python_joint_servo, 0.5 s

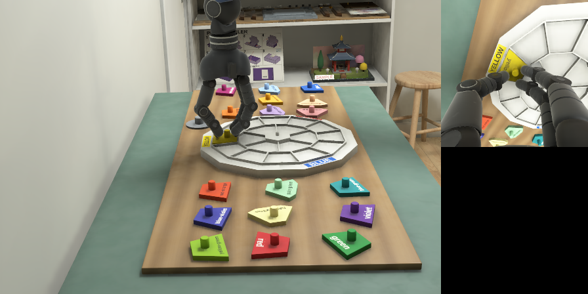R joints 124 17 -126 101 -59 26 -52, 769 -33 66, 0 0 -100, -72 -69 0, 17, tips 0 -22 176, 15 21 178, -15 13 176. Torso joints 523. Base. Camera 264 1133 510, 38 -85 -36, -92 -39 -4
arm.servo_j([2.161, 0.291, -2.199, 1.768, -1.035, 0.461, -0.911])
arm.gripper.move(0.017)
arm.move_thumb(0.000, -0.022, 0.176)
arm.move_index(0.015, 0.021, 0.178)
arm.move_middle(-0.015, 0.013, 0.176)
torso.move(0.523)
base.move(0.000, 0.000, 0.000)

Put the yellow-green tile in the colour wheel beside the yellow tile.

arm.servo_j([2.190, 0.258, -2.173, 1.764, -1.042, 0.500, -0.885])
arm.gripper.move(0.027)
arm.move_thumb(0.000, -0.025, 0.176)
arm.move_index(0.015, 0.024, 0.178)
arm.move_middle(-0.015, 0.023, 0.178)
